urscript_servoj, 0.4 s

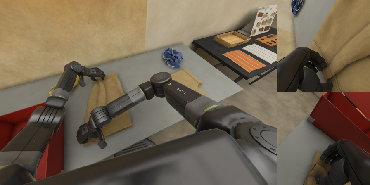R joints 67 -2 -103 101 -126 43 -166, 213 215 26, -1 7 -100, -13 99 7, 35, tips 15 22 124, 21 72 125, 4 72 125, -13 72 122, -28 74 109. L joints 54 17 -35 51 64 -64 -78, 649 167 27, 33 11 -94, -19 98 4, 35, tips 15 -22 124, 21 -72 125, 4 -72 125, -12 -72 121, -28 -74 110. Torso joints 315. Base. Head -14 54. Camera 75 -16 595, 54 -14 -83, -25 -97 1
servoj([1.1669, -0.0315, -1.7952, 1.7618, -2.1917, 0.7577, -2.9033]) # right
rq_move(162) # right
set_thumb([0.015, 0.022, 0.124]) # right
set_index([0.021, 0.072, 0.125]) # right
set_middle([0.004, 0.072, 0.125]) # right
set_ring([-0.013, 0.072, 0.122]) # right
set_little([-0.028, 0.074, 0.109]) # right
servoj([0.9506, 0.3017, -0.6110, 0.8850, 1.1123, -1.1153, -1.3660]) # left
rq_move(161) # left
set_thumb([0.015, -0.022, 0.124]) # left
set_index([0.021, -0.072, 0.125]) # left
set_middle([0.004, -0.072, 0.125]) # left
set_ring([-0.012, -0.072, 0.121]) # left
set_little([-0.028, -0.074, 0.110]) # left
set_torso([0.315])
set_base([0.000, 0.000, 0.0000])
set_head([-0.2490, 0.9502])

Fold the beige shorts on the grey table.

servoj([1.1413, -0.0350, -1.7768, 1.7521, -2.2003, 0.7697, -2.9211]) # right
rq_move(163) # right
set_middle([0.003, 0.072, 0.125]) # right
servoj([0.9553, 0.3063, -0.6277, 0.8970, 1.0815, -1.1252, -1.3279]) # left
rq_move(163) # left
set_thumb([0.015, -0.021, 0.124]) # left
set_base([0.000, 0.000, 0.0001])
